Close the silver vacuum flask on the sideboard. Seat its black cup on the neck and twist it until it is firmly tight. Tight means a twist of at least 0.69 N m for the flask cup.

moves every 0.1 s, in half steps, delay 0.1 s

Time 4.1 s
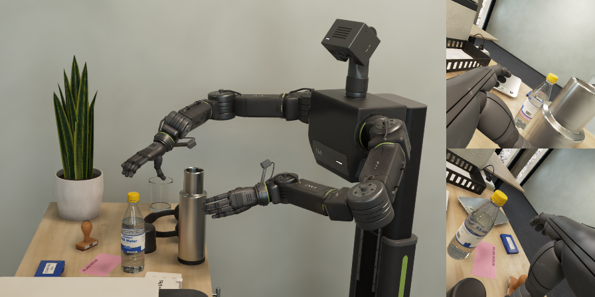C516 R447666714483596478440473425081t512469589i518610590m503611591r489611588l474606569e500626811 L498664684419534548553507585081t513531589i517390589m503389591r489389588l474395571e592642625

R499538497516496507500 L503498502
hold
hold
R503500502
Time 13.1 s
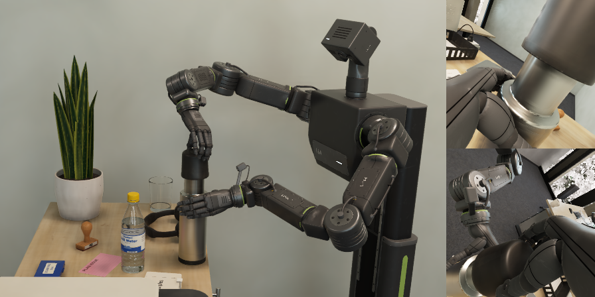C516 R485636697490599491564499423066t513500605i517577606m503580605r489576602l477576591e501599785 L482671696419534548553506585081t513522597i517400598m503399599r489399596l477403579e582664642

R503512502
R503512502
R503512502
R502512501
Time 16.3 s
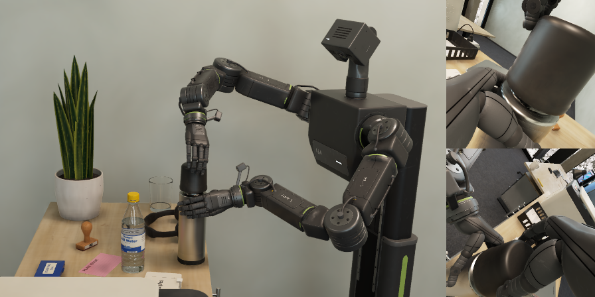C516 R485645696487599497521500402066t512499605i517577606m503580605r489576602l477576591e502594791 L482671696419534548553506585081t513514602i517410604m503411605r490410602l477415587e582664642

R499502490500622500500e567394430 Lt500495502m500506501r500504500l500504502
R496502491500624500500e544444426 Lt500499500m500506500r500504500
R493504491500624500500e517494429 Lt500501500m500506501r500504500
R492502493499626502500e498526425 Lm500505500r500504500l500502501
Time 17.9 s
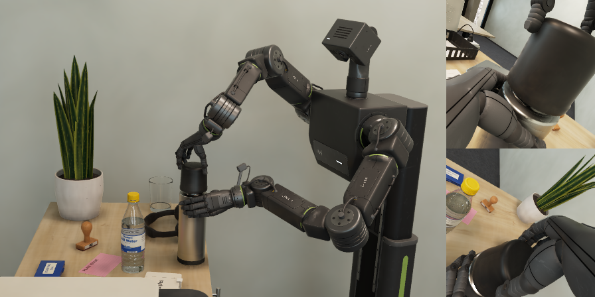C516 R482645694505599512412499548066t513500605i517577606m503580605r489576602l477576591e531578743 L482671696419534548553507585070t512503605i517418606m504421606r489421602l477423591e582664642

hold
Lt501457497
hold
hold
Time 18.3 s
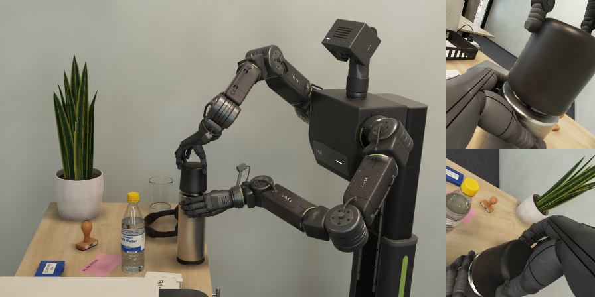C516 R482645694505599512412499548066t513499605i517577606m503580605r489576602l477576591e531578743 L482671696419534548553507585070t512503605i517418606m504421606r489421602l477422591e582664642

R505500503t502543493i499472496m501487499r501493500l500499501
R506502501500498500500t501521500i499486500m501494500r500497500l500500501
R508504502499496497500t500499500i500500501m500500501r500500501
Ri500501500m500501500r500501500l500501500
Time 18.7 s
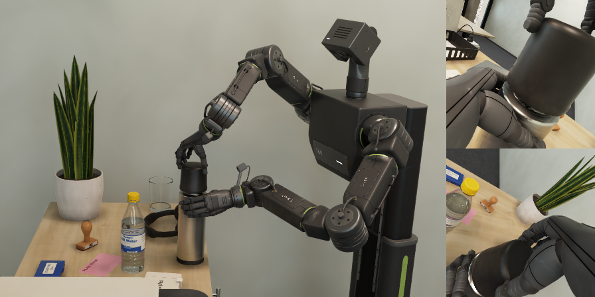C516 R482645694505599513412498547067t513499605i517577606m503580605r489576602l477576592e531578743 L482671696419534548553507585070t512503605i517418606m504421606r489421602l477422591e582664642

R505504503498498499500t499498500i500501500m500501500r500501500l500503499
R503504502500498500500t499498500i500501500m500501500r500502500l500504498e491506504
R503504502498494499500t500497500i500501501m500502500r500503500l500504498e487504511
R507504504496474500500t500491497i500510498m500509499r500515499l500507497e474492536
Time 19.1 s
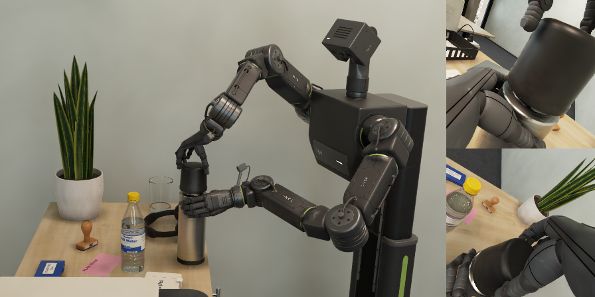C516 R482646693505599513411499546074t513496605i518582606m503584606r489579602l477577591e531578744 L482671696419534548553507585070t512503605i517418606m503421606r489421602l477421590e582664642

R508504507490450501500t500490496i500514495m500513496r501518496l499517490e457482568
R509502508486418501500i500513494m500510496l499514492e432484606
R509502508484392500500t500495498i500505497m500503498r500504498l499509494e409504637
R509502508483378497500i500501499r500499500l499505497e393542657
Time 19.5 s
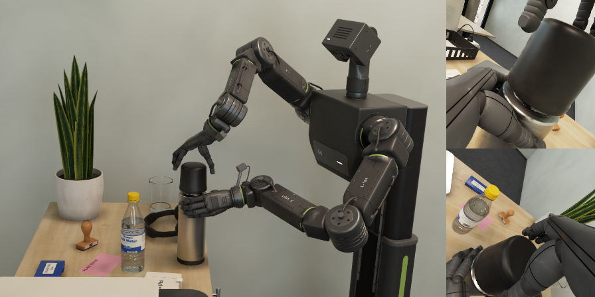C516 R483647694501600509401500513081t513487601i518594602m503596602r490597599l477589585e524575754 L482671696419534548553506585070t512503605i517418606m503421606r489421602l477421590e582664642

R507500511484372495500l499503498e401566655 Lt500458497m500518498r501508501
R503500511489372496500l499503498e425570637
R501500510492372498500l500501499e449566609
R503500507497372498500i500505498 Lr501511500
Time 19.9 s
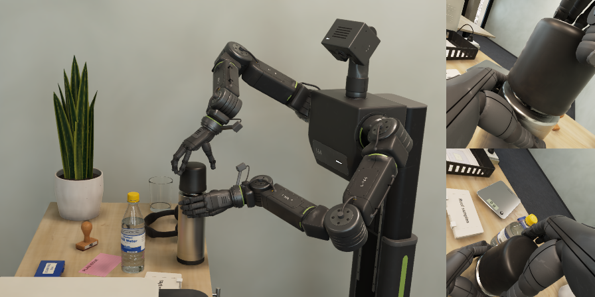C516 R484647695500600501419501441081t513485601i517591603m503595602r490595599l476593583e508583780 L482671696419534548553506585070t512503605i517418606m503421606r489421602l477421590e582664642

R501498505498372499500i500503498l500499500
R499498506498372499500
R497500505498372499500
R498502503497372498500e478590466
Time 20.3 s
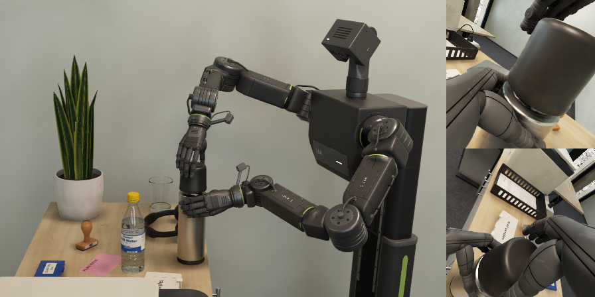C516 R485647696500600502484502401081t513485601i517593602m503595602r490595599l476592583e502596791 L482671696419534548553506585070t512503605i517418606m503422606r490421602l477421590e582664642

R501502503497374498500e488566437
R503500502497386498500
R503498502497404498500e508514421 Lt499459498r501510501
R503498502498438499500
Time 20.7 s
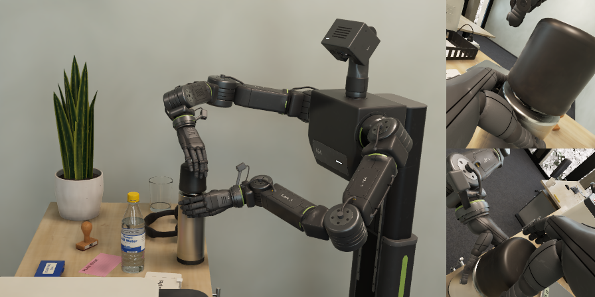C516 R484647696500600500553500415081t513485601i518594601m503595602r490595599l476592582e499608784 L482671696419534548553507585070t512503605i517418606m503422606r490421602l477421590e582664642

hold
hold
hold
hold
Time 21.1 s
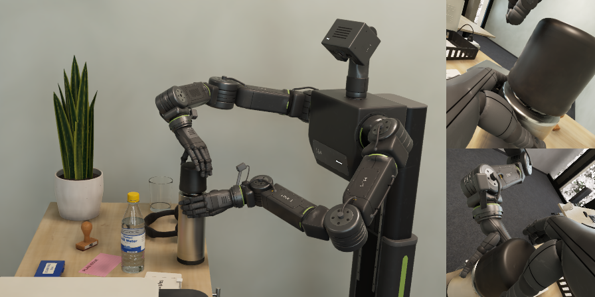C516 R484647696500600500569499428081t513485601i517594601m503595602r490595599l476592582e500608777 L482671696419534548553506585071t512503605i517418606m503422606r490421603l477421590e582664642

R502500501500502500500t500503502i500498502m500498502r500498501l500497503
R502500501500504500500t500505503i500495503m500495503r500496503l500495504
R502500501500506500500t500506503i500494503r500496503
R502500501502508501500t500506502i500493502m500494501r500495502l500496503
R502498501500508500500t500501500m500494500r500493501
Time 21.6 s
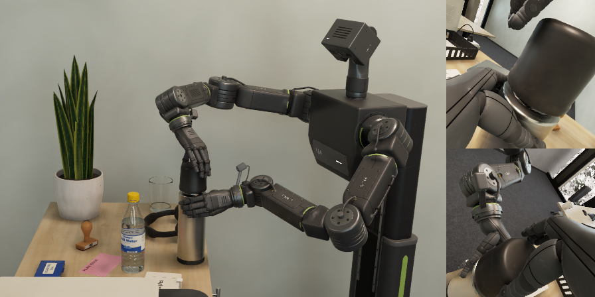C516 R484647696500600500568500426081t513489603i517590604m503591605r490592602l476588586e500608777 L482671696419534548553506585071t512503605i517419606m503422606r490421603l477421590e582664642

R504498500500508500500t500499500i500496501l500497501
R504498500500510500500t500498499i500494500m500495500r500496500l500496502
R503500502500514500500i500494500m500494500r500496500l500495502
R502500501500530500500m500494500r500496500l500495502
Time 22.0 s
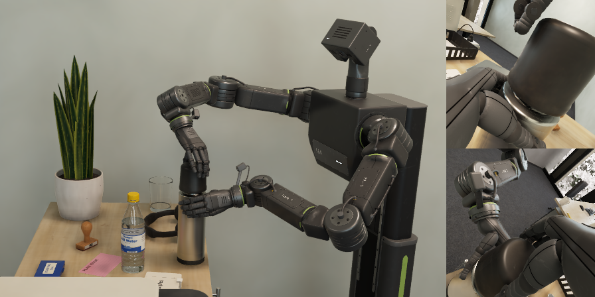C516 R484647696500600500564500423081t513490603i517583605m503585605r490585603l477582589e500608778 L482671696419534548553506585071t512503605i517419606m503422606r490421603l477421590e582664642

R503500499500550500500i500495500m500495500r500496500l500495502e500478539
R501498498500578500500i500494500m500495500r500496500l500495501
R502498497499600502500i500498500m500495500r500496500l500495500
R501498498499614502500t500508502i500499500m500499500r500495500l500499500
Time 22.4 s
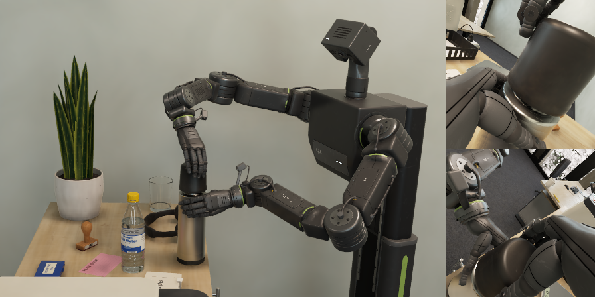C516 R484647696500600501540501409076t513489603i518577605m503578605r490580602l477574592e499605784 L482671696419534548553506585071t512503605i517419606m503422606r490421603l477421590e582664642

R500498496499618502500t500521503i500493500m500496500r500493500e534396513
R500498496497620501500t501539501i500483500m500492500
R499498497497620501500t503553493i499472497m500484498r500494500e557386455
R498498499497620501500i499472497m500483498r500493500e550418439
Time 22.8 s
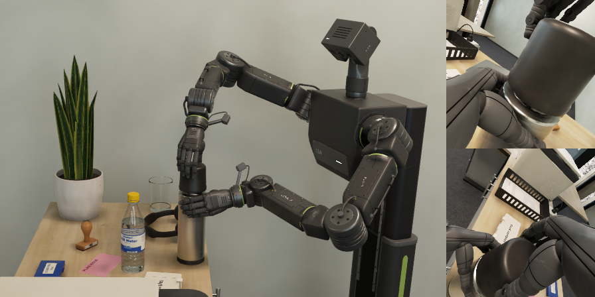C516 R484648695500600501472501404069t513496604i518576605m503578605r490575602l477573592e504588788 L482671696419534548553506585071t512503605i517419606m504422606r490421603l477421590e582664642

R495498497499622502500i498470496m501482498l500499500e536456431
R494498499499622502500t503549492e517494429
R493498500499622502500e504520426
R495498501499622502500e514516413
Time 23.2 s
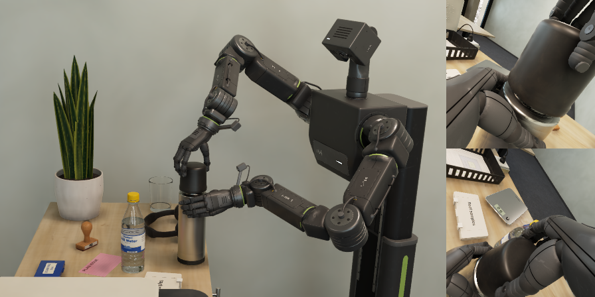C516 R483648694501600500416501446067t513498605i518576605m503578605r489575602l477572592e512578778 L482671696419534548553506585070t512503605i517419606m504422606r490421603l477421590e582664642

R496498502502622501500e530508399
R498498503502622501500e545502389
R501500505502618501500e569494380
R501500505502606501500e586492379
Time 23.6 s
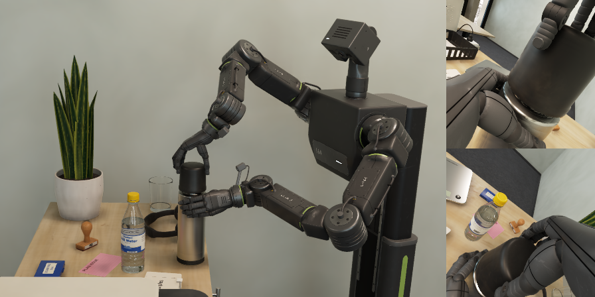C516 R481648695501600500401501517067t513497605i518576605m503578605r489575603l477572592e516579763 L482671696419534548553506585070t512503605i518419606m504422606r490421603l477421590e582664642

R501498505502588501500e592498387
R501498503501556503500e567506423
hold
Lt501459498
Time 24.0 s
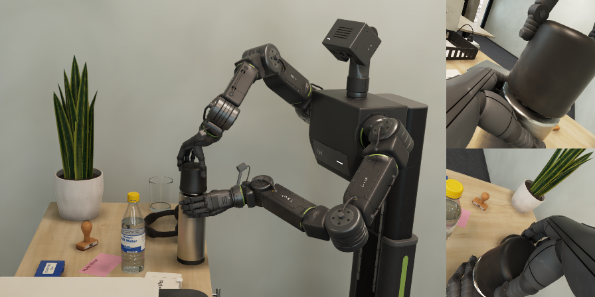C516 R482648695501600500425500566067t514498605i518576605m503578605r489575603l477572592e530578745 L482671696419534548553506585070t512504605i518419606m504422606r490421603l477421590e582664642

R501496505500502500500t500549492m501482497r502493499
hold
hold
R503498502500498500500t500537497i499477498m500486499r501494500
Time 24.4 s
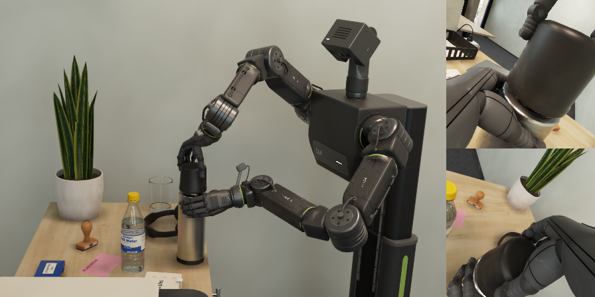C516 R481648695500600500428500569067t514498605i518576605m503578605r490575602l477572592e531578743 L482671696419534548553506585070t512504605i517419606m504422606r490422603l477421590e582664642

R503498502500496500500t500513501i499492500m500495500r500498500
Rt500499500i500501500m500501500r500501500
Rt500499500i500501500m500501500l500501500
R502496504500498500500t499499500i500501500m500502500r500502500
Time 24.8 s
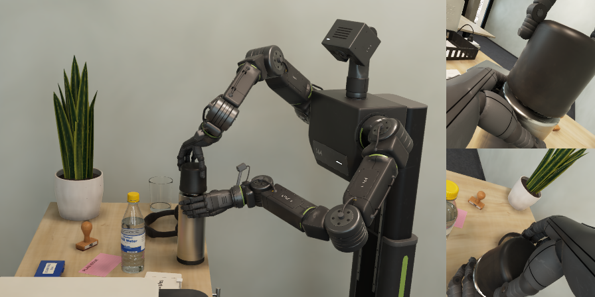C516 R481648695500600500427500568070t514496604i518577605m503579605r489576602l477572592e531578743 L482671696419534548553507585070t512504605i517419606m504422606r490422603l477421590e582664642

R502498504500492500500t499499500i500502500m500502500r500503500e489502507
R503498502500474500500t499496499i500506500m500507500r500508500l500505499e478494524
R503500502500452500500t499490496i499515497m500512498r500513499l500516493e465488547
R505500503500422500500t499490496i499513496m500511497r500513498l500517492e444488578
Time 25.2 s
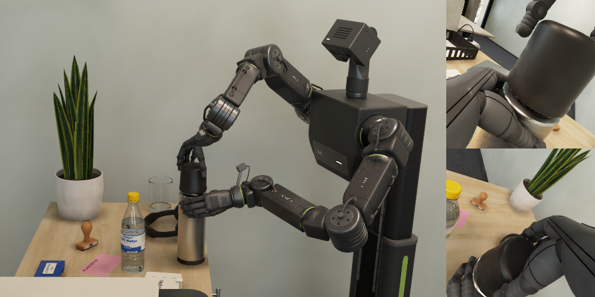C516 R482648695500600500423500564076t514494604i519581605m503583606r489580602l477574592e530577745 L482671696419534548553506585070t512504605i517419606m504422606r490422603l477421590e582664642

R505498503500398500500t499494498i499507497r500510497e425498607
R508498502498382499500i500501499r500505498e416512622
R508498502498378499500l499503498e414532628
R507498504498378499500e424544624
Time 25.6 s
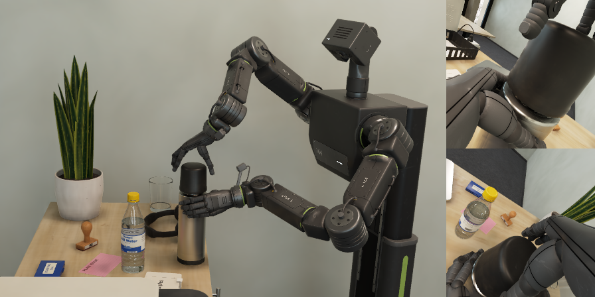C516 R482648695500600501401500514081t513485601i517591603m503594603r489594600l477590584e519576761 L482671696419534548553506585070t512504605i517419606m504422606r490422603l477421590e582664642

R506498506498378499500e439548615
R504498505498378499500e453550602
R504498505498376499500
R503500507498376499500
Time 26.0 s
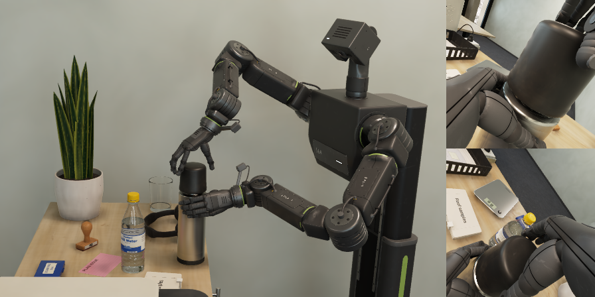C516 R483647695500600501418501443081t512485601i518590604m503594603r489594600l476592583e508583781 L482671696419534548553506585070t512504605i517419606m504422606r490422603l477421590e582664642

R500500507498378499500 Lt500458498i501518502m499516498r500509501
R499500506497378498500
R498500503497378498500
R501502503498376496500e481582461 Lr500508500
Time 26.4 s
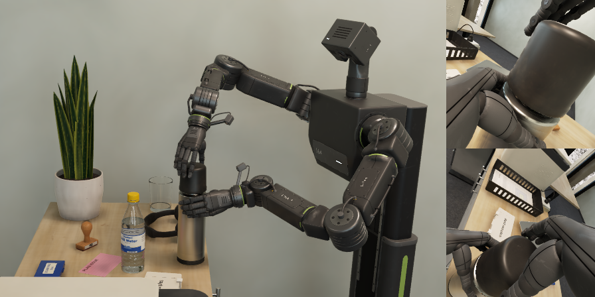C516 R484647696499600502478502402081t512485601i518590604m503594603r489594600l476592583e501596791 L482671696419534548553506585071t512503605i518418606m503422606r490421603l477421590e582664642

R501502503499378497500
R503500502498390499500e500536421
R503498502497408498500e508514421
R504498500498442499500
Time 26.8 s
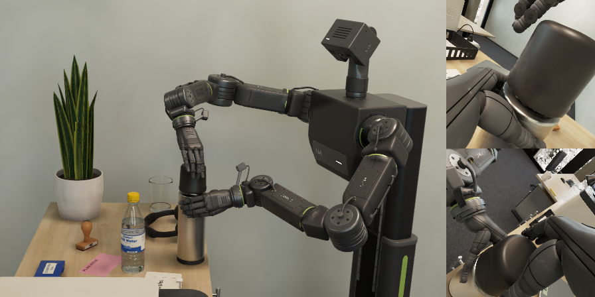C516 R483648696500600501548501412081t512485601i518590604m503594603r489594600l476592583e499608783 L482671696419534548553506585071t512503605i518418606m503422606r489421603l477421590e582664642

R503498502500472500500
hold
R502500504500498500500
R502500501
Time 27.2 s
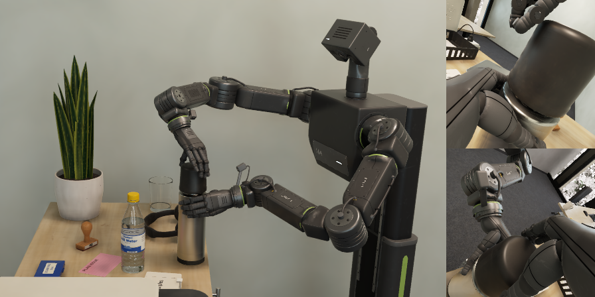C516 R483647696500600500569500427081t512485601i518590604m503594603r489594600l476592583e500608776 L482671696419534548553506585071t512503605i518418606m503422606r489421603l477421590e582664642

hold
hold
R502498501500502500500t500504501i500496501m501498501r500498501l501494504
R501498503500504500500t500507503i500494502m501496503r500496502l501493505
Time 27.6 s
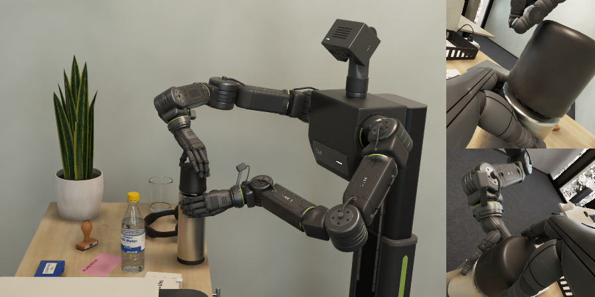C516 R483648696501600500569500428081t512485601i518590604m503594603r489594600l476592583e500609776 L482671696419534548553506585071t512503605i518418606m503422606r489421603l477421590e582664642

R501498503499506502500i500495501r500496502
R501500503501506503500i500502500m500496502r500496502l500497502
R503500502502508501500t500503501m500494500r500497501
R502500501500508500500t500498499r500494500
